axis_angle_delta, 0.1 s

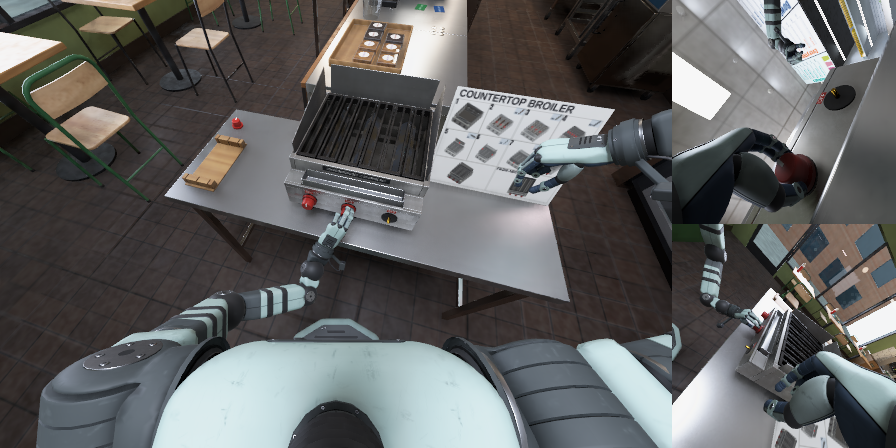R 398 -371 1048, 1 0 -100, 57 82 1, 6, tips 13 26 105, 13 53 106, 5 37 62, -8 34 55. L 481 -31 816, 94 -35 1, 13 32 -94, 28, tips 13 -19 104, 20 -60 105, 5 -59 104, -8 -36 47. Base. Head 0 60. Camera 116 -1 1387, 50 0 -87, 0 -100 0

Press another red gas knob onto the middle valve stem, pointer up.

right position: 0.2 -0.1 -0.1; gripper: 0.6; thumb: 0.0 0.0 0.0; index: -0.1 0.0 -0.1; middle: 0.0 0.0 0.0; ring: 0.0 0.0 0.0
left position: 0.0 0.0 0.0; rotation: 0.37 0.33 0.87 0.1; gripper: 1.3; thumb: 0.1 -1.1 -0.2; index: -0.1 0.7 -0.1; middle: 0.0 0.5 -0.1; ring: 0.0 0.0 0.0
base: 0.0 0.0 0.0
